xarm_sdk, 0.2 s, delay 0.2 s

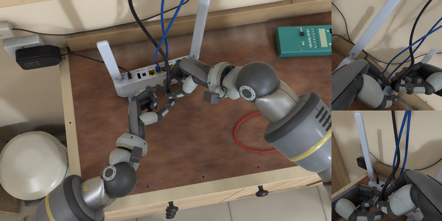R 643 -169 136, -19 61 -77, 96 28 -1, 3, tips 15 28 104, 13 49 106, 6 38 52, -9 36 47, -18 35 43. L 640 -162 115, 39 -92 -9, -92 -39 0, 11, tips 13 -23 104, 12 -56 105, 5 -36 62, -8 -33 56, -18 -33 49. Camera 366 -114 916, 29 -5 -96, -17 -99 0
right.set_servo_cartesian([643.1, -168.5, 135.9, -179.5, -39.9, 106.0])
right.set_gripper_position(28)
right.move_thumb(15.3, 28.5, 104.3)
right.move_index(13.1, 49.3, 105.7)
right.move_middle(5.8, 38.2, 52.2)
right.move_ring(-8.8, 36.2, 46.9)
right.move_little(-18.4, 35.1, 42.7)
left.set_servo_cartesian([639.7, -161.8, 115.2, 177.2, -85.0, -64.1])
left.set_gripper_position(116)
left.move_thumb(12.6, -22.6, 104.2)
left.move_index(12.5, -56.0, 105.1)
left.move_middle(4.9, -36.4, 62.3)
left.move_ring(-8.4, -33.5, 55.6)
left.move_little(-18.1, -33.3, 49.5)

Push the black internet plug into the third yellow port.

right.set_servo_cartesian([642.9, -168.5, 135.6, -179.5, -39.9, 106.1])
right.set_gripper_position(0)
right.move_thumb(14.3, 43.9, 99.3)
right.move_index(16.4, 32.7, 99.2)
right.move_middle(5.8, 38.2, 52.1)
right.move_ring(-9.1, 35.7, 46.6)
right.move_little(-18.0, 35.1, 42.7)
left.set_servo_cartesian([638.8, -160.6, 115.0, 177.3, -85.0, -68.8])
left.set_gripper_position(0)
left.move_thumb(13.1, -29.8, 102.6)
left.move_index(13.5, -48.9, 103.1)
left.move_middle(4.8, -36.4, 61.5)
left.move_ring(-8.5, -33.5, 55.1)
left.move_little(-17.6, -33.4, 48.8)
